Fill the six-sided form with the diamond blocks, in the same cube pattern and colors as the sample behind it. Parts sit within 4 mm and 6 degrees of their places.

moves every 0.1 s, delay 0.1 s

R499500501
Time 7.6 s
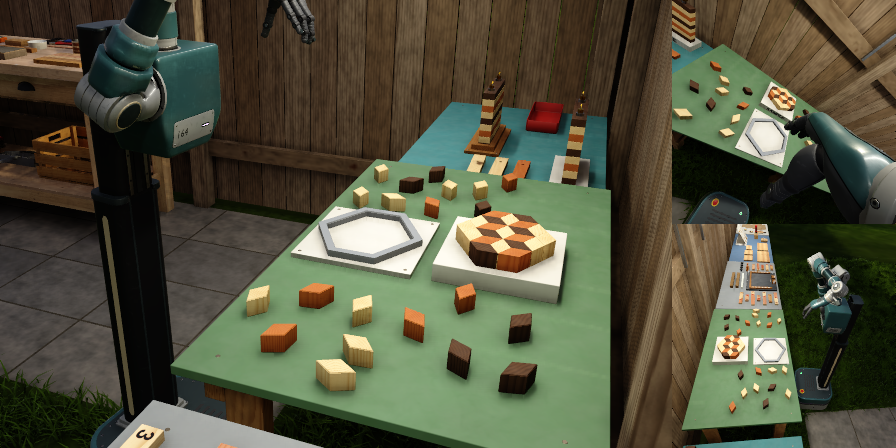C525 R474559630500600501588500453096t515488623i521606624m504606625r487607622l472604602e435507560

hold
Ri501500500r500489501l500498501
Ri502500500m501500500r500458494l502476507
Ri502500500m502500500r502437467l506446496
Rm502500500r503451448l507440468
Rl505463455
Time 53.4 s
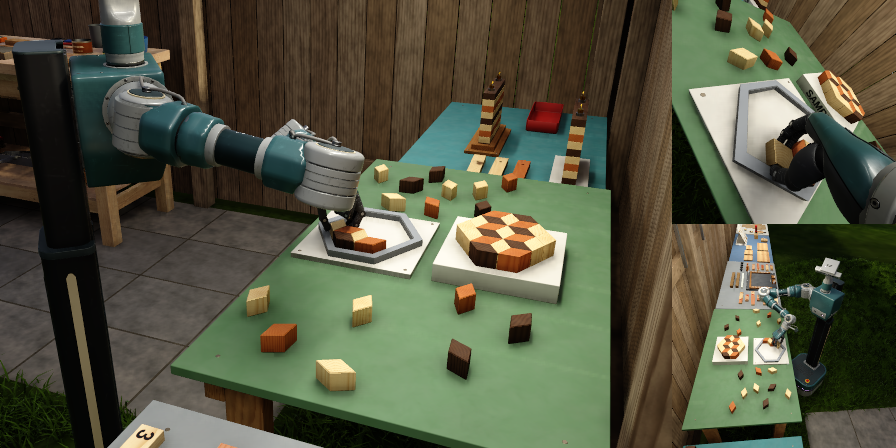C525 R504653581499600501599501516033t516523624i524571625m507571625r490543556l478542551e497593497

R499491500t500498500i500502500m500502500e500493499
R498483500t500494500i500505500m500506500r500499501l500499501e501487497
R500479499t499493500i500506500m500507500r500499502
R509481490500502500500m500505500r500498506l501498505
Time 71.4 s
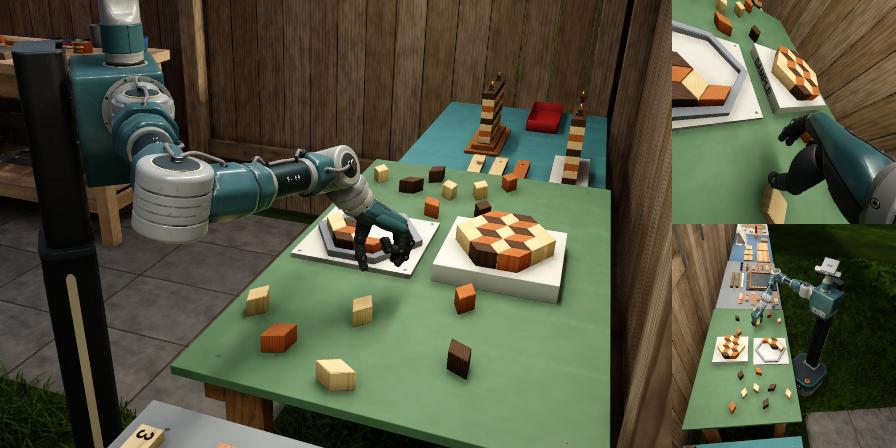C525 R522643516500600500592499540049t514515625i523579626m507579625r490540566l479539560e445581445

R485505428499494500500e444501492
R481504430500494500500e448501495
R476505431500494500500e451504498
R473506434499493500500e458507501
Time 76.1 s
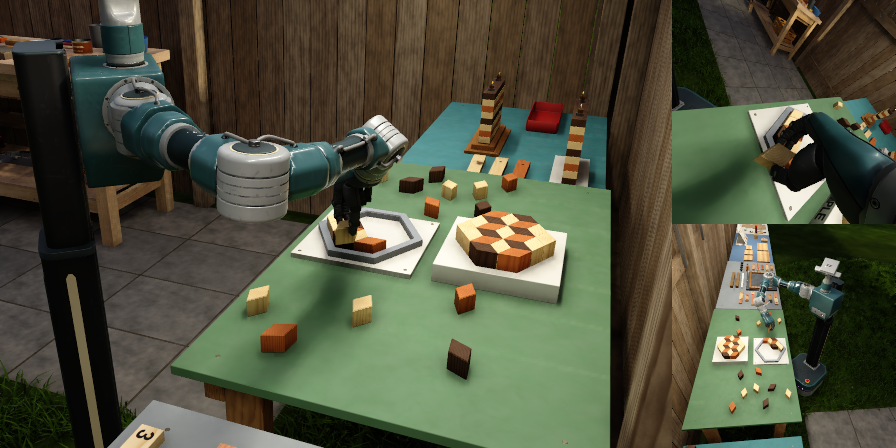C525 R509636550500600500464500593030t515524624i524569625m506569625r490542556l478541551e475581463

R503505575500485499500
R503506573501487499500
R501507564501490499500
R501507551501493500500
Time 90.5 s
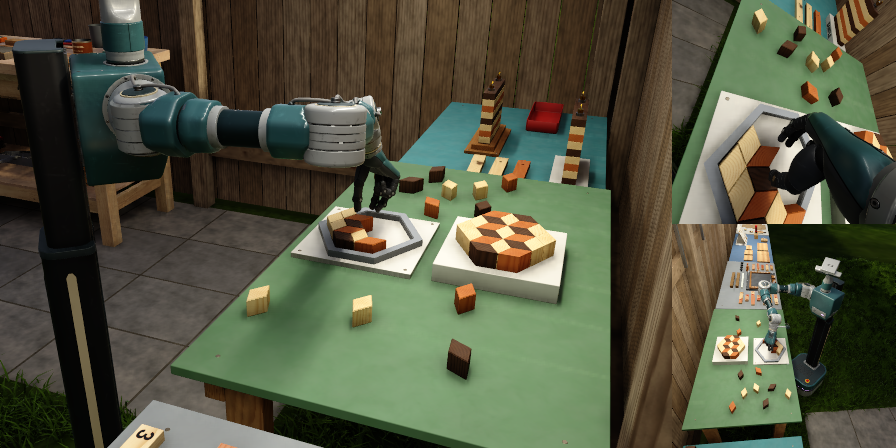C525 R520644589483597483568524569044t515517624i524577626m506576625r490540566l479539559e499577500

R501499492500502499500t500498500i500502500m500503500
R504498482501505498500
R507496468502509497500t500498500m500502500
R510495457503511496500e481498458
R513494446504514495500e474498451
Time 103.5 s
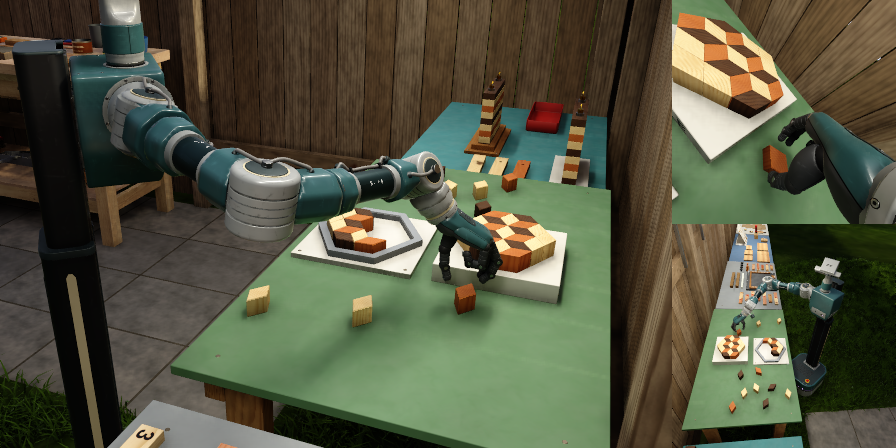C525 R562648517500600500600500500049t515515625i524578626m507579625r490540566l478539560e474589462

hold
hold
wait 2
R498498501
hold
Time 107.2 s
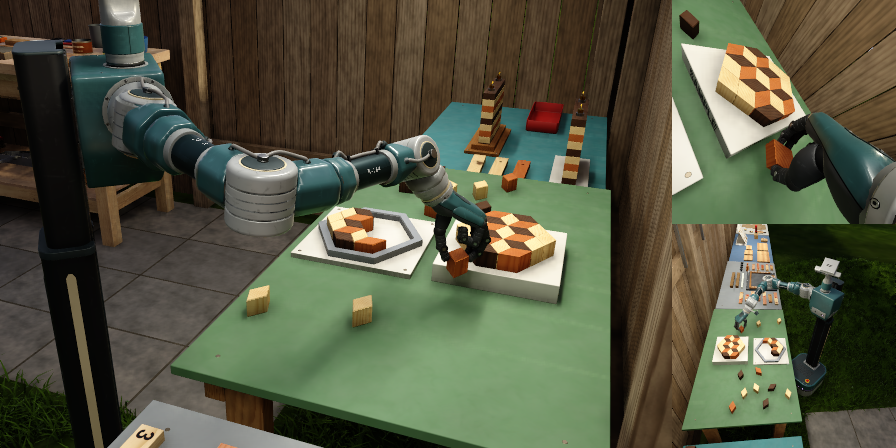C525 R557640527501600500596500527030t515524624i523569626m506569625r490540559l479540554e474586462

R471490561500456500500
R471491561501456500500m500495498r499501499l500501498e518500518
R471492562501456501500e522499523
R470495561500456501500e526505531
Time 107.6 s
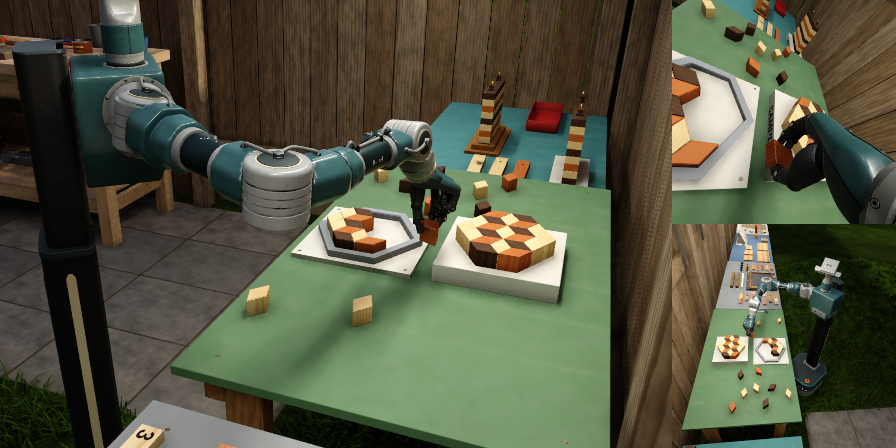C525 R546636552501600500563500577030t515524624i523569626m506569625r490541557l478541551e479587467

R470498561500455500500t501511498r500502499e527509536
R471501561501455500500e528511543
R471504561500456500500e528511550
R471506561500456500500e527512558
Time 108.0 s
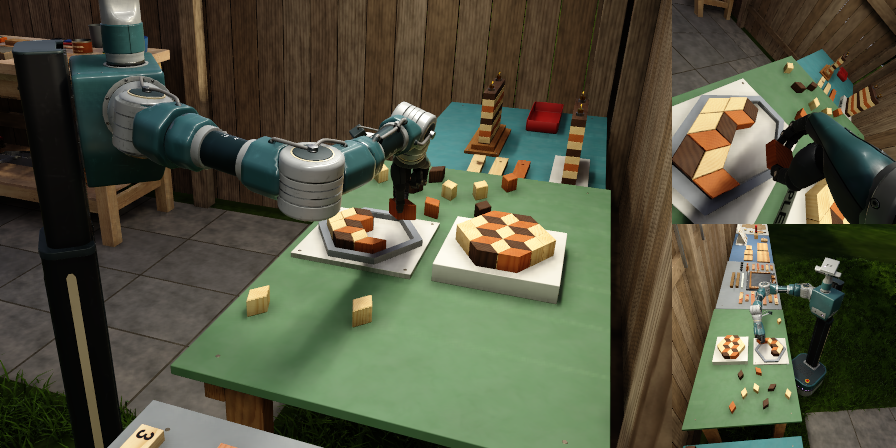C525 R535636577500600500506500600030t515524624i523569626m506569625r490543556l478542551e491589482

R471507559500457500500e524511564
R475508551500463500500e517510559
R480508541501470500500e511508551
R486509528501479500500
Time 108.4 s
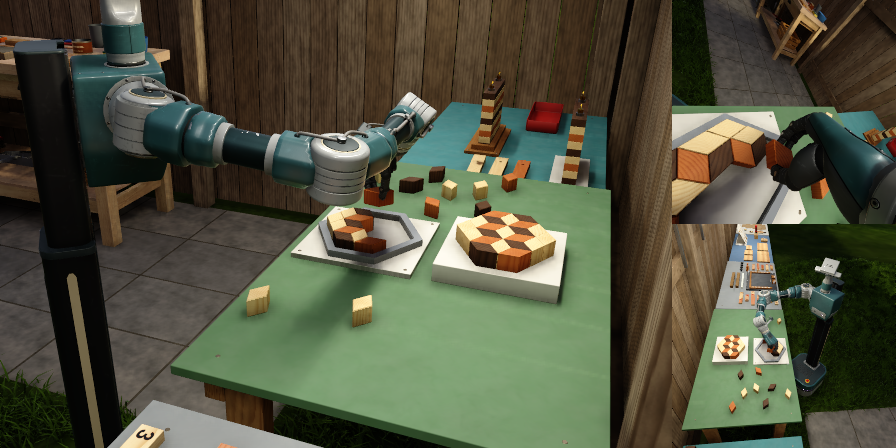C525 R525639599500600500452500588030t515524624i523569626m506569625r490543556l478542551e500593506

R490509517500486500500
R495506508
hold
hold
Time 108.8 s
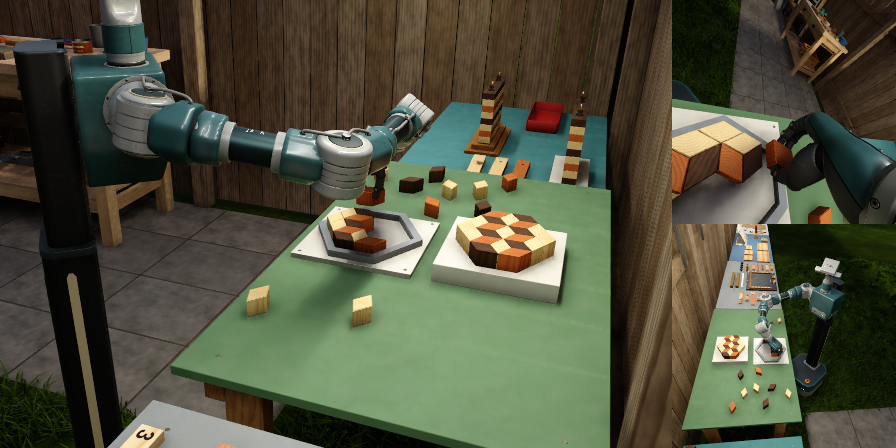C525 R522642606500600500438500578030t515524624i523569626m506569625r490543556l478542551e502595517

hold
R499506501499499499500
R498513500498499500500
R496515499
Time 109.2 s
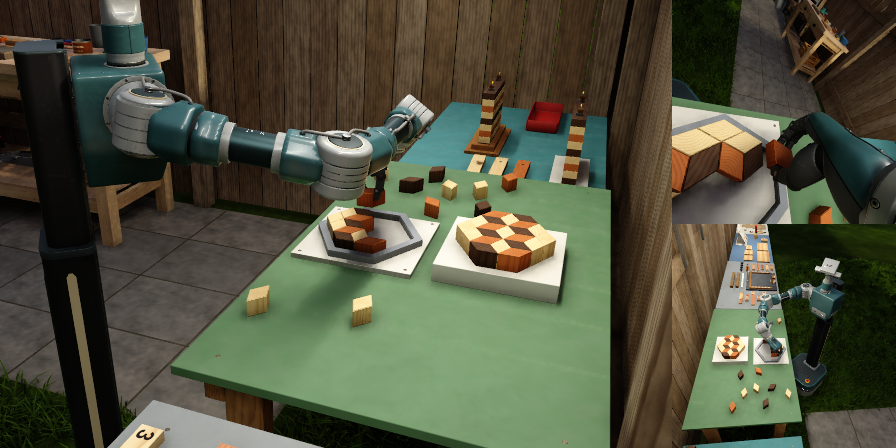C525 R522644606500600499437501578030t515524624i523569626m506569625r490543556l478542551e502595518

R495512498499500500500
R495510499
R496511501
R498511502
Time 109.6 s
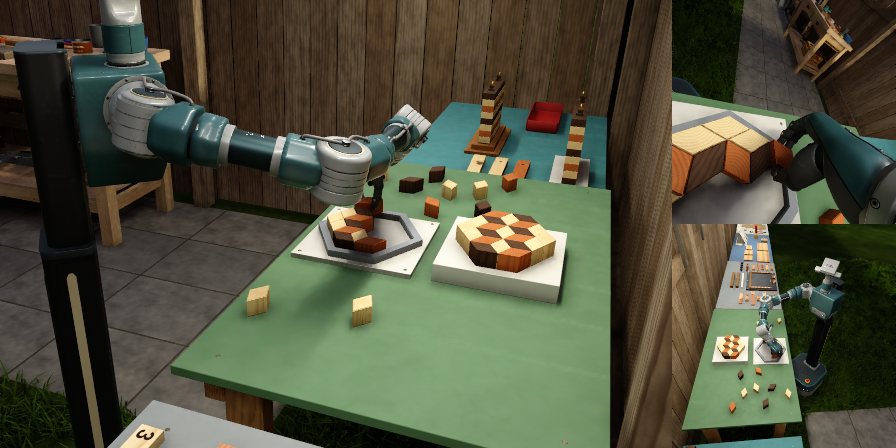C525 R521649605500600498437502578030t514524624i523569626m506569625r490543556l478542551e502598518

R498510501
R498506501
hold
hold
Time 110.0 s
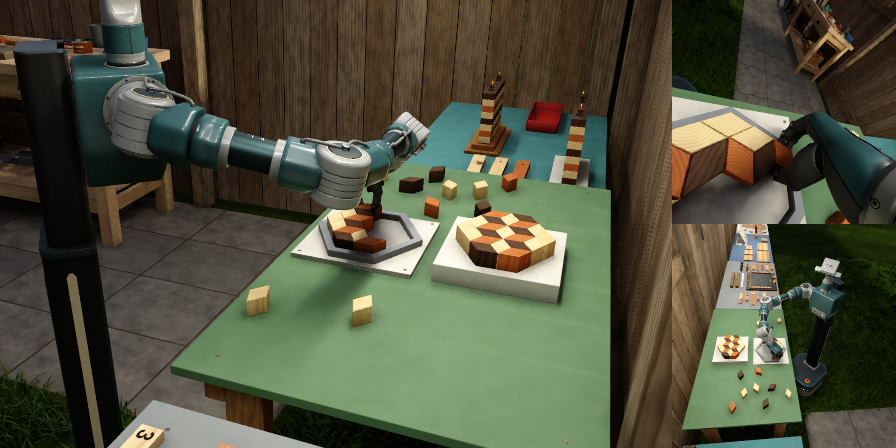C525 R520653605500600498437502578030t514524624i523569626m506569625r490543556l478542551e501600518

hold
Rt501506499i500497499m500498499
R499500501t500501500i500499500m500499500
Rt500499500i500501500m500501500
Rt500499500i500502500m500502500
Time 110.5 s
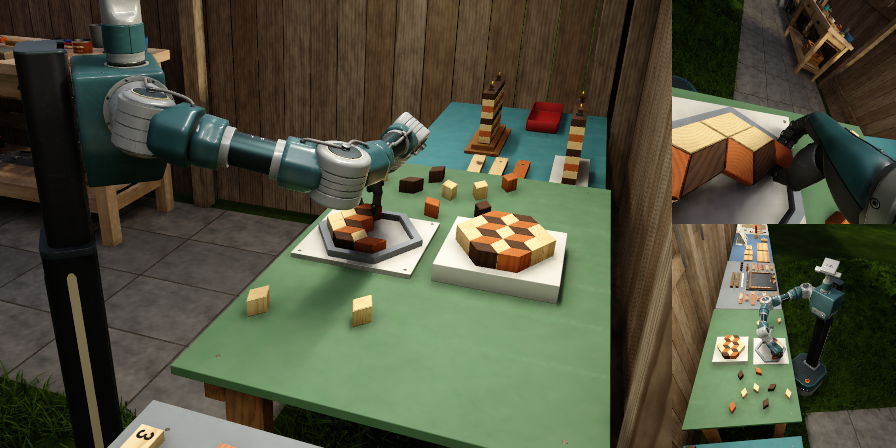C525 R520653606500600498437502578032t514523625i523570626m506570625r490543556l478542551e501600518

R499496500t500498500i500503500m500503500
R499491500t500498500i500503500m500503500
R499483500t501495500i500505500m500504500r500498503l500499503
R498476501r500499503e502488499
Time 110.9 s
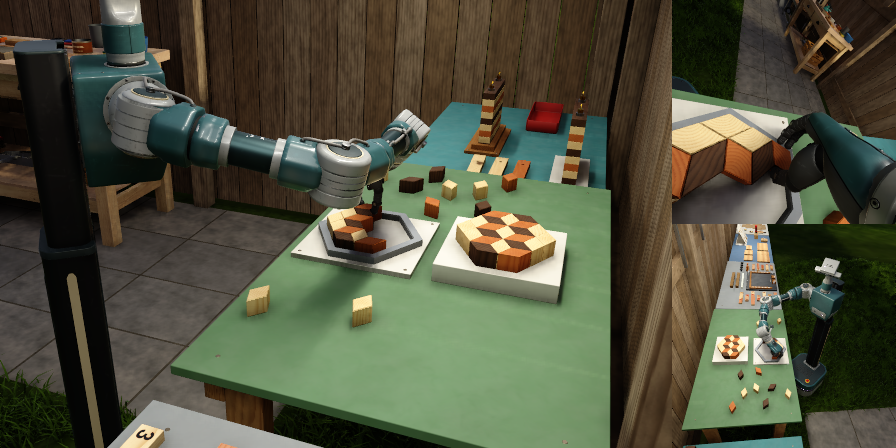C525 R520651605500600498437502578038t514521625i523573626m506573625r490543556l478542551e501600518

R498466501m500502500r500498506l501498506e503482499
R498459501501500500500t500499500m500501500r500499504l500499504e503479498
R499460500502500500500l500500503
R499467500r500500502l500500502
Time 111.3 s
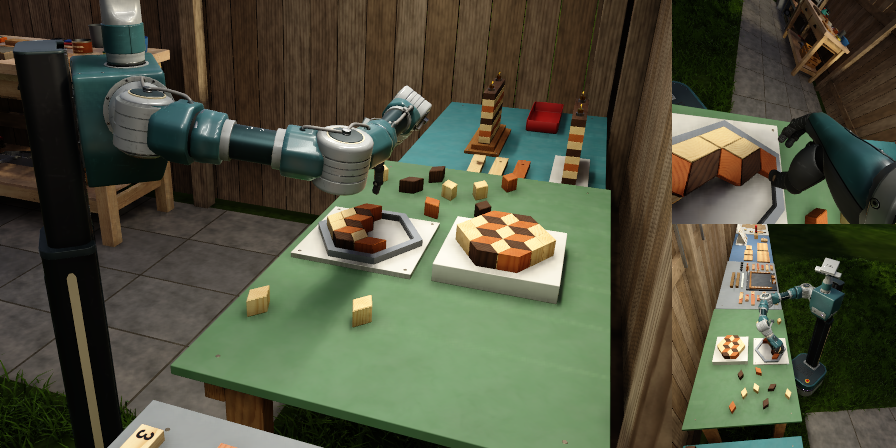C525 R520637606500600499437501578044t515517625i523576626m506576625r490541562l478540557e502593517

R499481500r500500502
Rr500500502
Rr500500502l501500501
hold
hold
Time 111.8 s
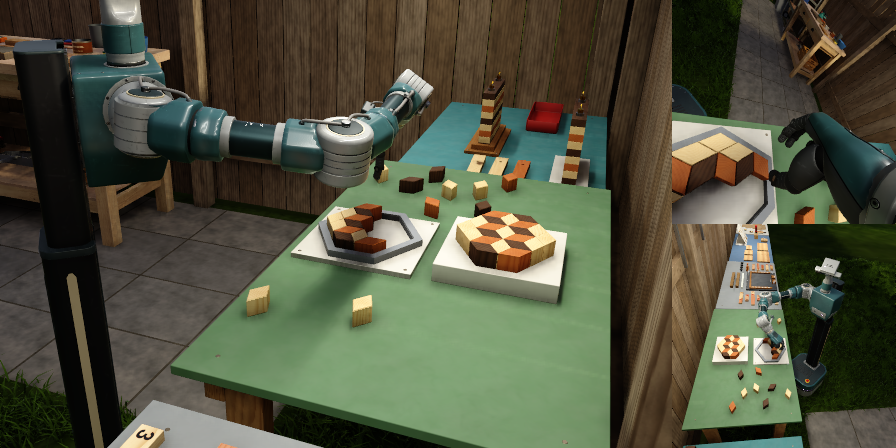C525 R520630606500600500437500578044t515517625i523576626m506576625r490541565l478540559e503589517

Rr500499501l500499501
hold
R498501501
hold
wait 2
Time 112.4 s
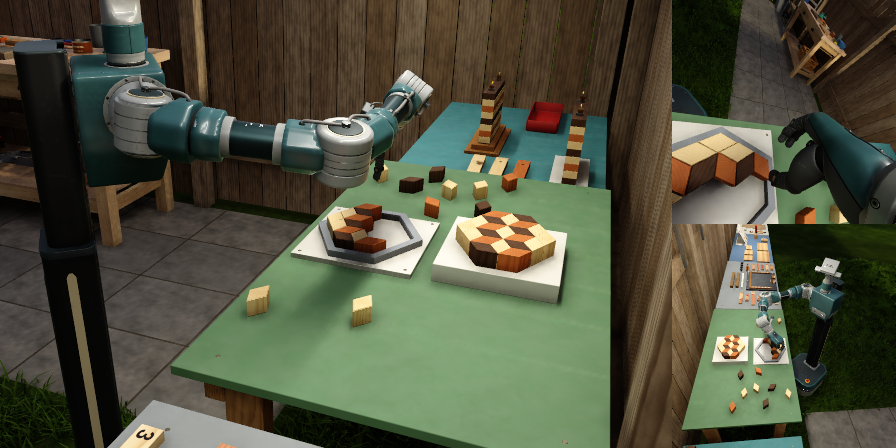C525 R520630606500600500437500578044t515517625i523576626m506576625r490540566l478539560e503590517

hold
B502504498
B505511495
B509519492
B513527489
B517534486
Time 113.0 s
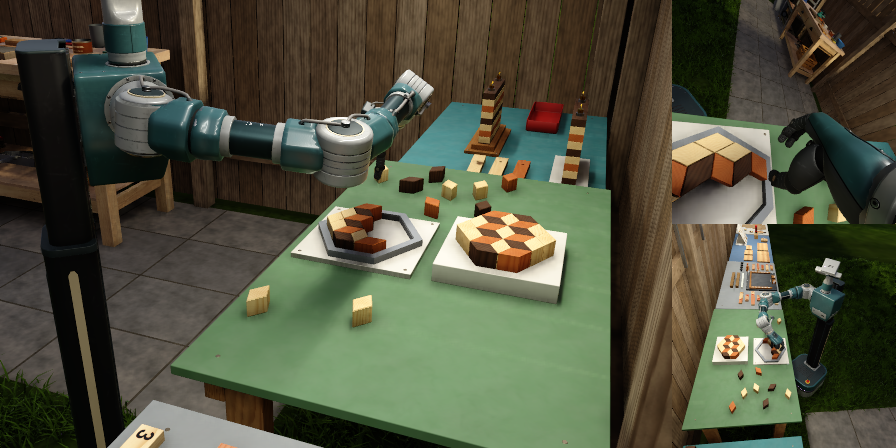C525 R521630608500600500438500579044t515517625i523576626m506576625r490540566l478539560e503590520

B520541483
B523547480
B526552478
B528557475
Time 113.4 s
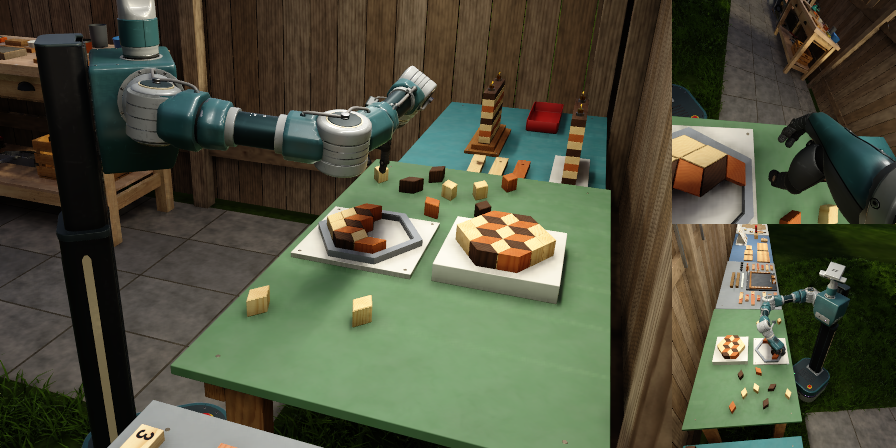C525 R525630620500600500442500581044t515517625i523576626m506576625r490540566l478539560e503590533

B530560474
B532564473
B533566472
B534567471
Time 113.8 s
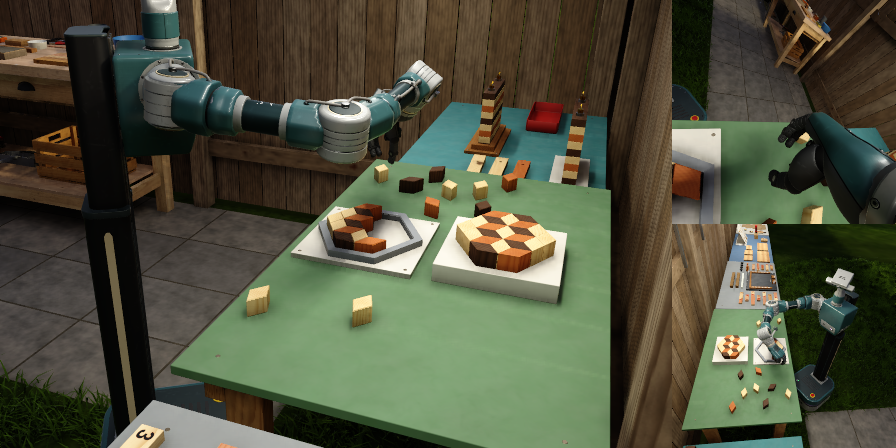C525 R532630637500600500448500585044t515517625i523576626m506576625r490540566l478539560e504590551

B534567471
B534567471
B533565472
B531563473
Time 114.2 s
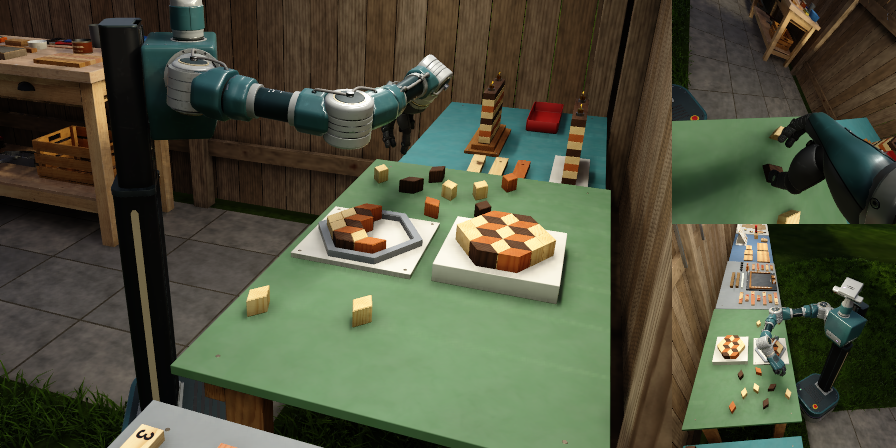C525 R542630655500600500455500589044t515517625i523576626m506576625r490540566l478539560e506590572

B529559475
B527555476
B525550478
B522545480
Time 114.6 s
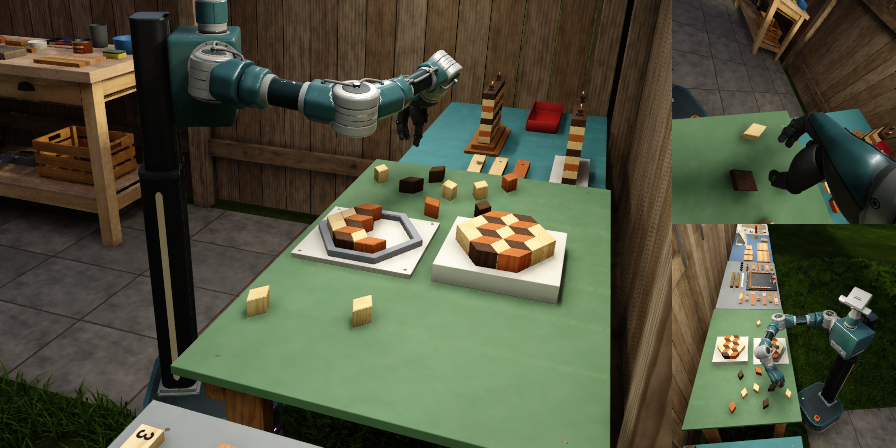C525 R552630671500600500462500592044t515517625i523576626m506576625r490540566l478539560e510590591

B519539483
B516532487
B512524490
R499499500 B508516493
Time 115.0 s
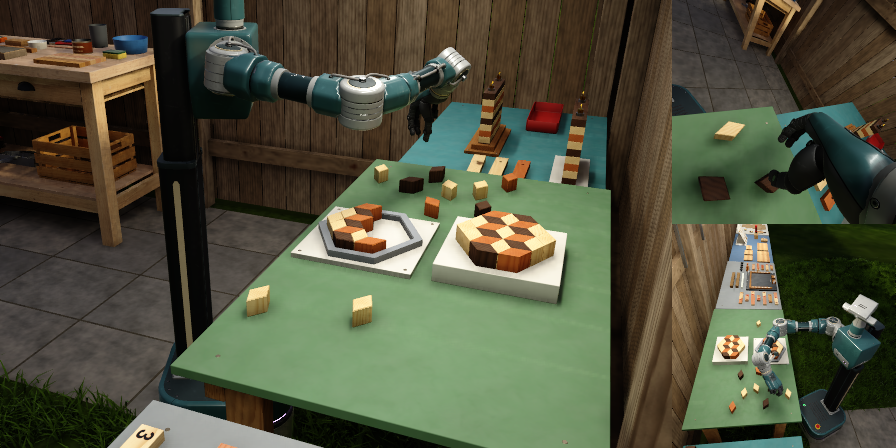C525 R560630681500600500466500594044t515517625i523576626m506576625r490540566l478539560e514590603

B504508496
hold
hold
hold
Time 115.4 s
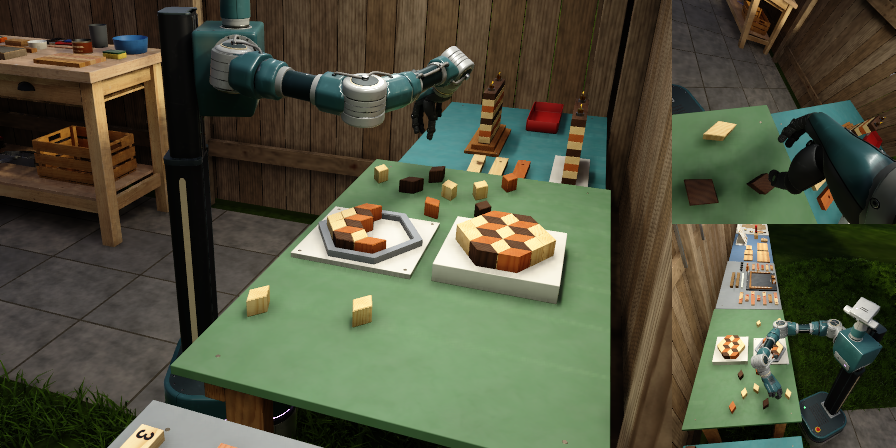C525 R562630684500600500468500595044t515517625i523576626m506576625r490540566l478539560e515590606

hold
hold
hold
R499500501500500499500
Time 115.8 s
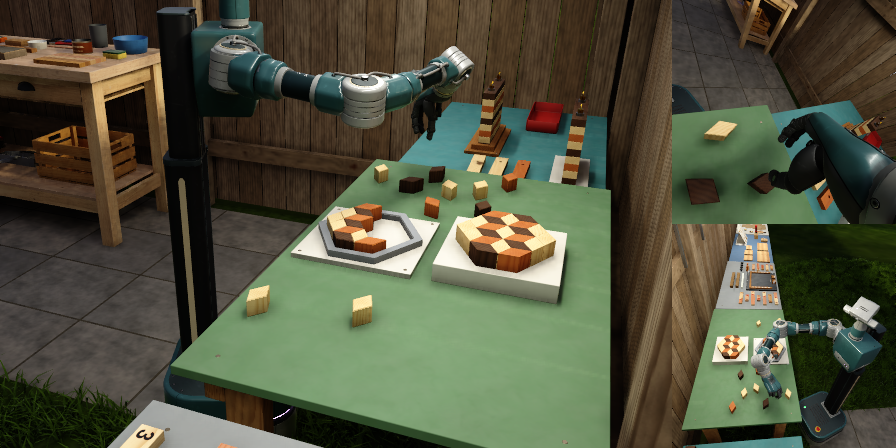C525 R562630683500600500468500595044t515517625i523576626m506576625r490540566l478539560e515590606

hold
hold
R498500500m500501500
R497504496500498500500t500498500i500502500m500503500
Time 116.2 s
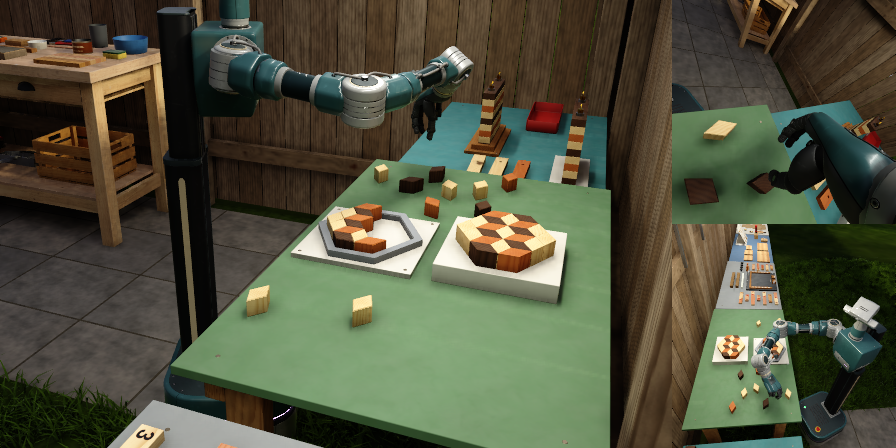C525 R562630684501600500468500595044t515517625i523576626m506576625r490540566l478539560e515590606

R494508490500495500500
R491514482500491500500i500502500
R487518476500488500500
R484525469500485500500
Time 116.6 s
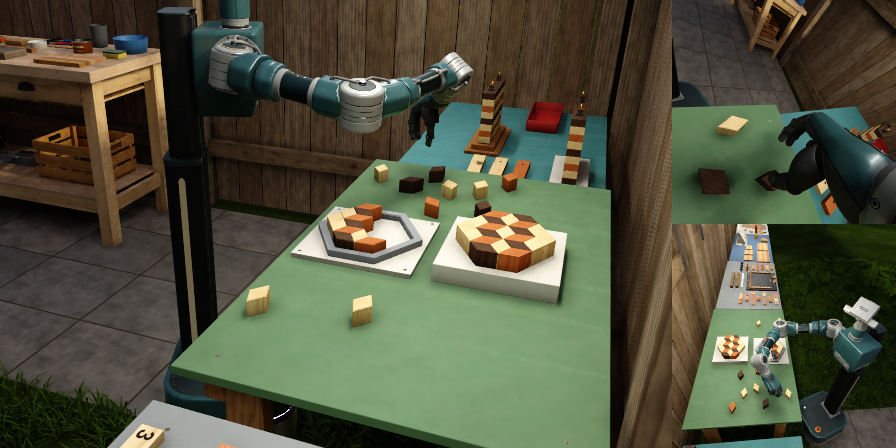C525 R560635678501600500459500591048t515515625i523578626m506579625r490540566l478539560e513592604

R483527465500483500500
R484526467499484501500e489509486
R486521473499486501500e492505490
R490516481500489500500
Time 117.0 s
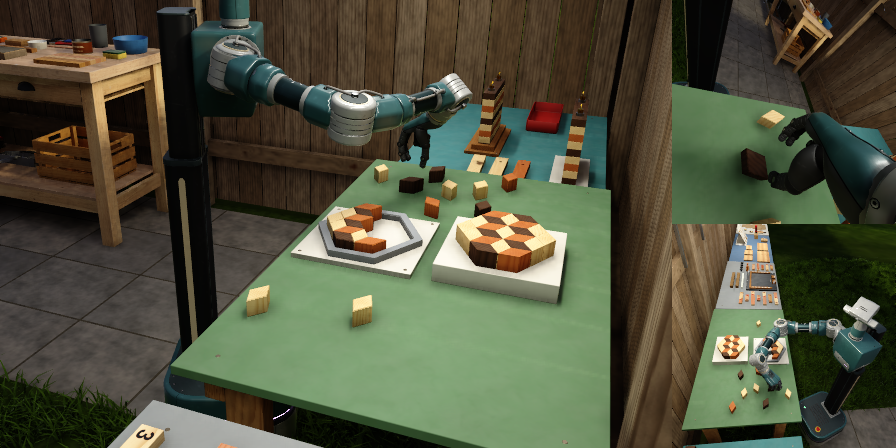C525 R553645665500600500440500580049t515515625i523579626m506579625r490540566l478539560e509596597

R493511487500493500500
R496505493
R498501498499499500500
hold
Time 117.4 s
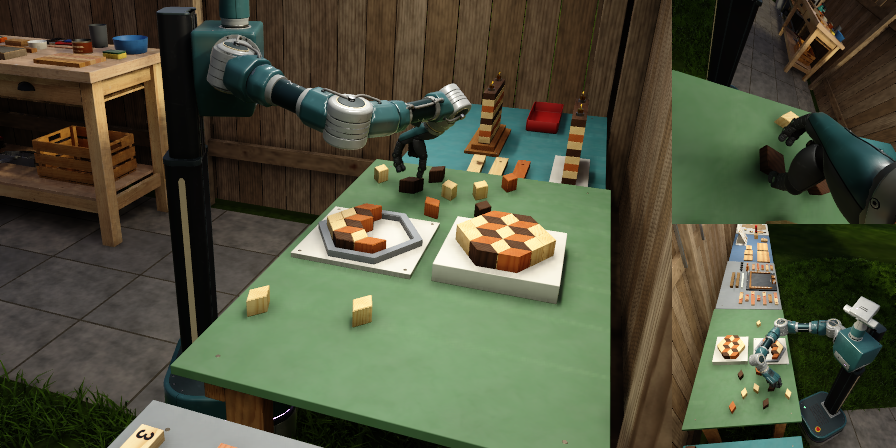C525 R551649659500600500434500575049t515515625i523579626m506579625r490540566l478539560e507598595

hold
R499507501500500500500t500504500i500497500m500497500
R498515501t500509500i500491500m500492500
R498517501t500502500i500498500m500498500
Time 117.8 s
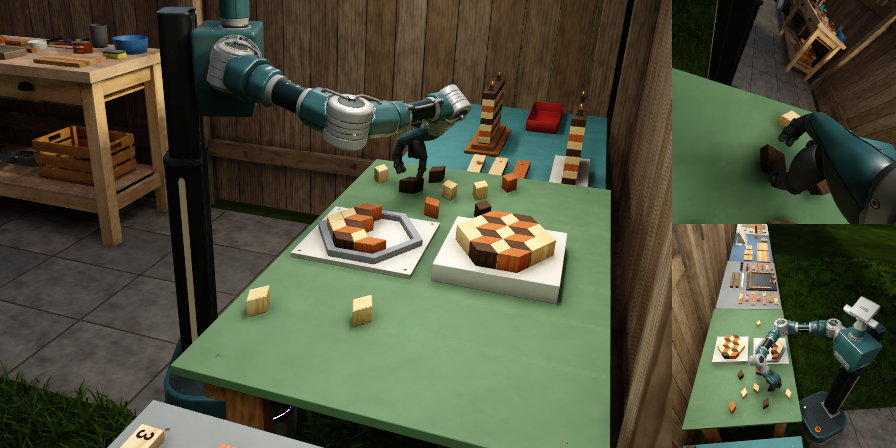C525 R551651659500600500433500575045t515517625i523577626m506577625r490540566l478539560e507598595

R499513501t501506499i500497500m500498500r500500499l501501499
R499507501t500502500i500497500m500498500r500501500l501500500
R499502501t500504500i500494500m500495500r500500501
Rt500503500i500495500m500495500r500500501
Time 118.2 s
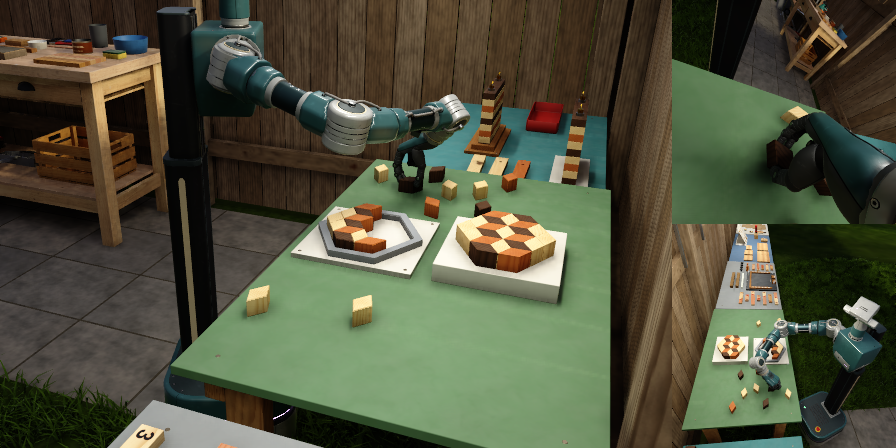C525 R551656659500600500433500575034t515523624i524571626m506573625r490540566l479539559e506601595

Rt500501500i500499500m499500500
R499496501t501505499i500498499m500499499r500500499l500501499
R499491501t501510498i499496499m500498499r500500497l500500498
R499483501t501512497i499494498m500496498l501500497
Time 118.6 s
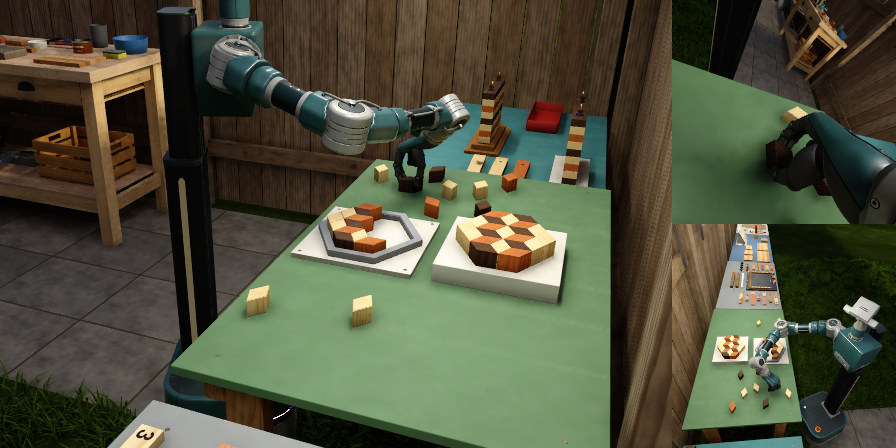C525 R551655659500600500433500575032t515524624i524570626m506571625r490540566l479539559e506601595

R498476499m500496499r500500497l501500497
R496469492500503500500i500492499m500495499r500500497e496485489
R493465480500508500500r500500497l500500497e487483478
R487466461500515500500t501510498r500500497e472482463
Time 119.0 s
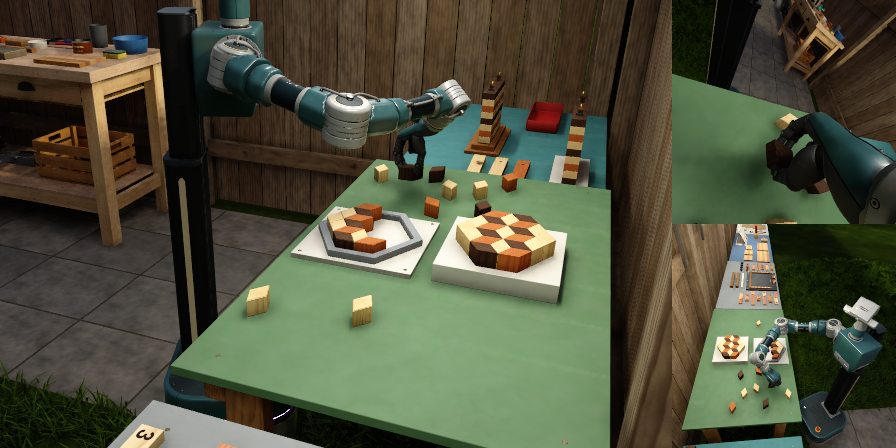C525 R550645657500600500435500576030t515525624i524569626m506570625r490540562l479539556e506597593

R481471444500521500500i499493498r500500497l500500498
R478478434500524500500r500501497l500501498
R477481433500525500500
R478484433500526501500
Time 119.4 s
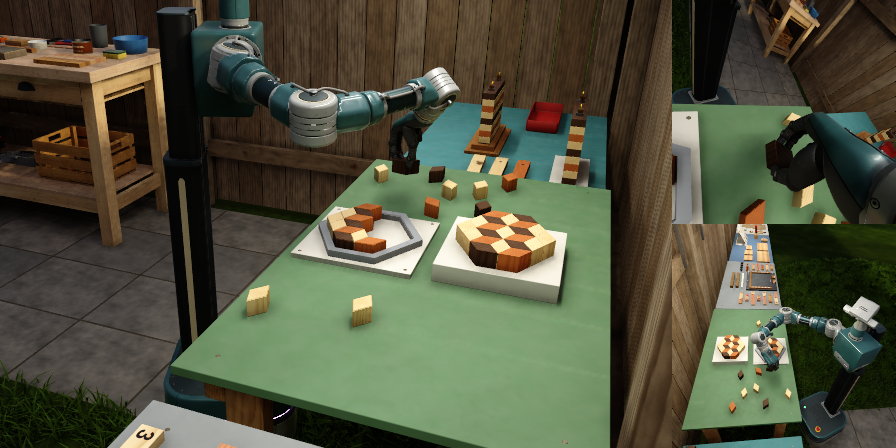C525 R543634634501600500460500592030t515524624i524569625m506570625r490540558l479540553e489591576

R478487433500526501500t502511498r499501499l500501499
R478495432500526500500
R477504432499525500500
R477511432499525500500r500501499l500501499
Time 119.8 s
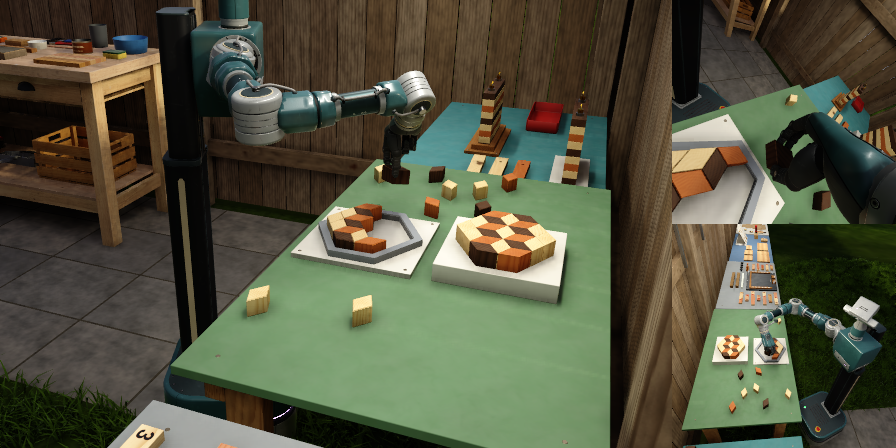C525 R534630606501600500496500600030t515524624i524569625m506569625r490541557l478541552e463586562

R479516435500525500500
R482519444500521500500
R486520456499516500500
R490517472499511500500
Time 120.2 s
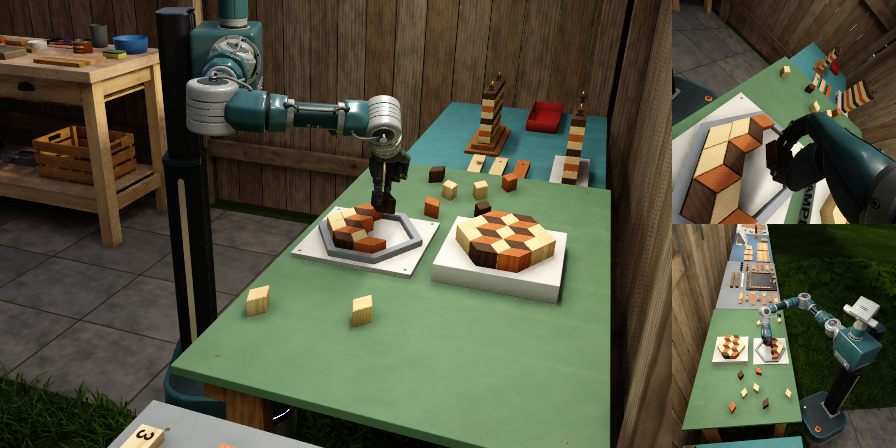C525 R525637580500600500528500596030t515524624i524569625m506569625r490542556l478542551e443581559

R493514483499507500500
R496508493500503500500
hold
hold
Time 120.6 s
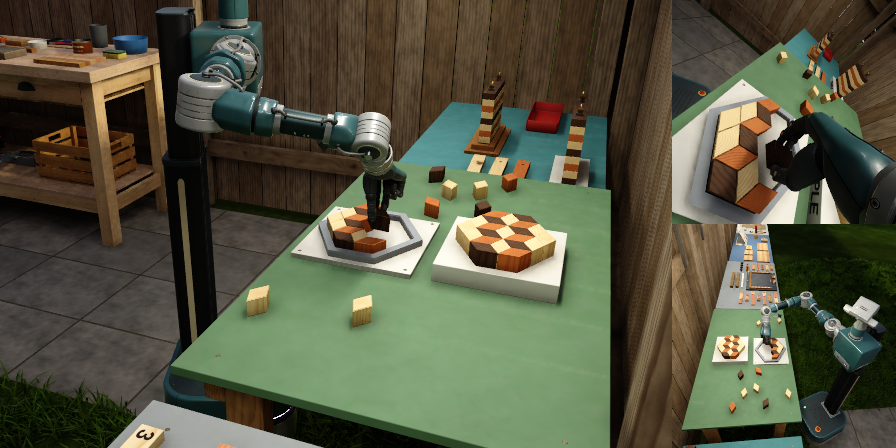C525 R523642574500600500536500593030t515524624i524569625m506569625r490542556l478542551e438579559

hold
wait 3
R500498502
hold
hold
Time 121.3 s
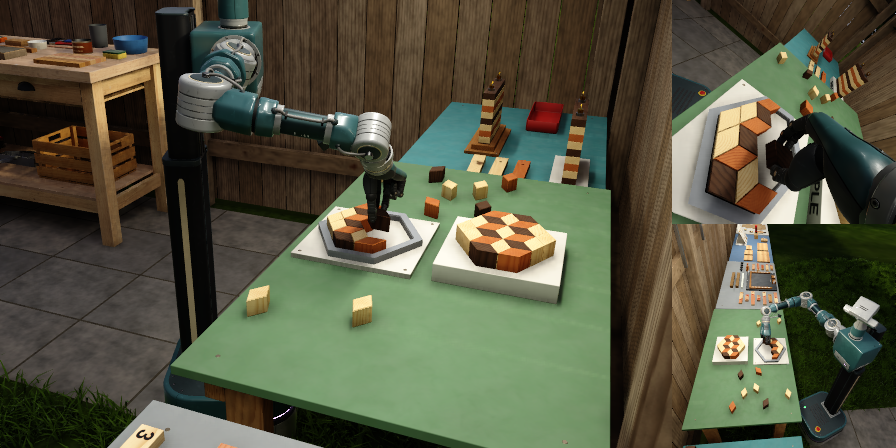C525 R523642574500600500536500593030t515524624i524569625m506569625r490542556l478542551e439579559

hold
R497508501499500498500
R497516501498500497500
R497521501
R499519501
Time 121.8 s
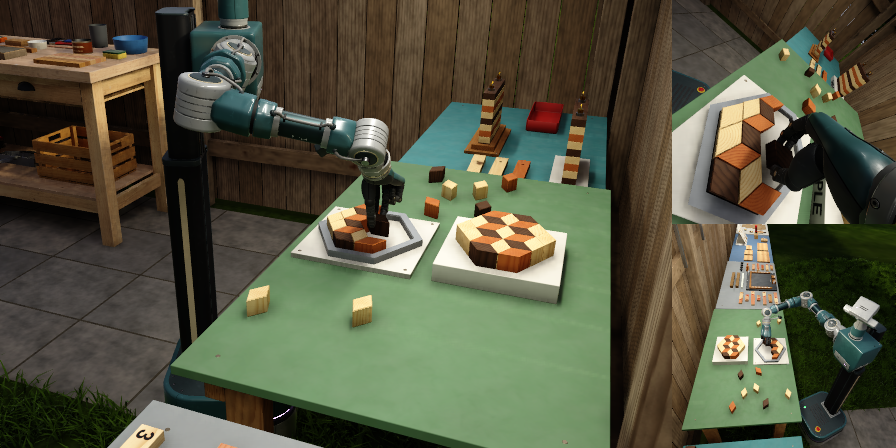C525 R523646574503600498536501593030t515524624i524569625m506569625r490542556l478542551e438579559

R499516501
R499511501500500499500
hold
hold
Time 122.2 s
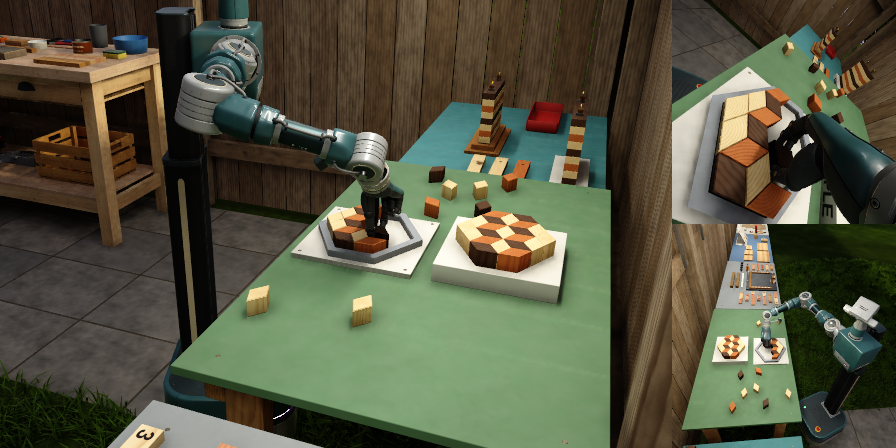C525 R523652574503600498536501593030t515524624i524569625m506569625r490542556l478542551e439580559

R499499501
hold
R499500501t501509498i499495499m500497499r500501500
Rt500503500i500498500m500499500
R499500502t500499500i500501500m500501500r500499500
R499500502498500501500t500499500i500501500m500501500r500499500
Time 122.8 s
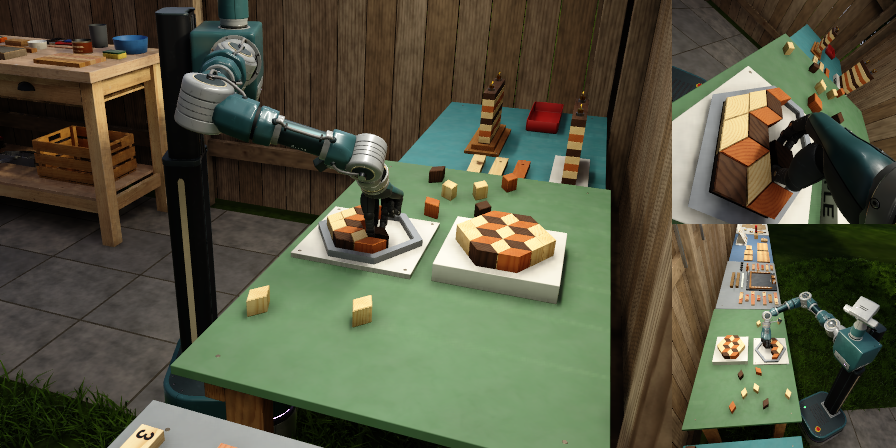C525 R523652574503600498536501593031t515524624i524569626m506570625r490543556l478542551e439580559

R499499502496500502500t500498500i500502500m500502500
R500497503492500504500t500498500i500503500m500503500
R501494504488501506500t500495500i500506500m500505500r500500501l500499501
R501494503486501507500r500498503
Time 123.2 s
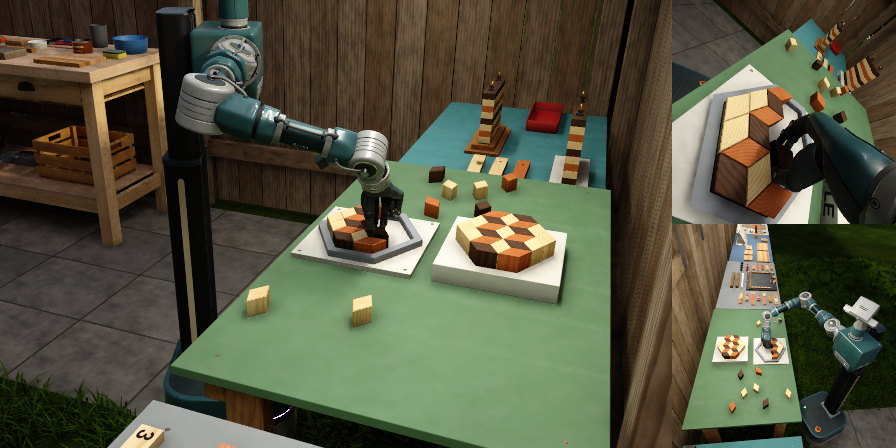C525 R523652574500600493536507593036t515521624i524572626m507572625r490542556l478542551e440580559

R500494500487501507500r500499506l501498505
R497496493492500504500l501499504
R494498488r500500503l501498503
R492499486r500500502l500499504
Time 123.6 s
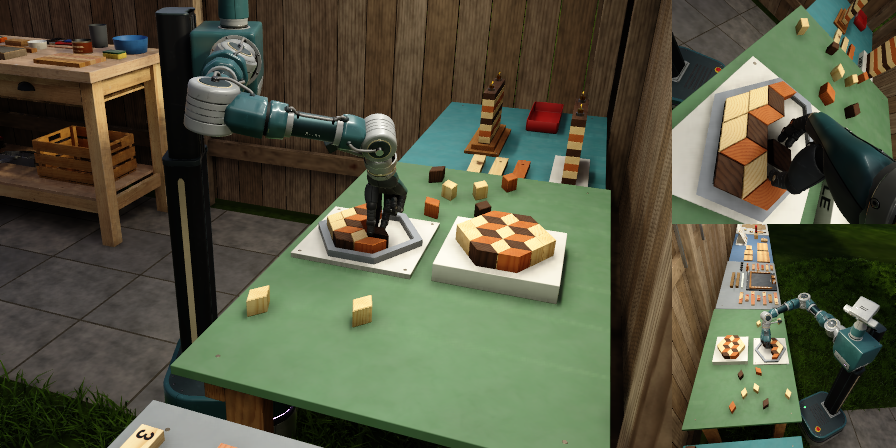C525 R523650573491597477535525590044t515517624i524576626m507576625r490540562l479540555e442581559

R493499489r500500502
R496499494r500500502
Rr500500502
R500499504r500500502
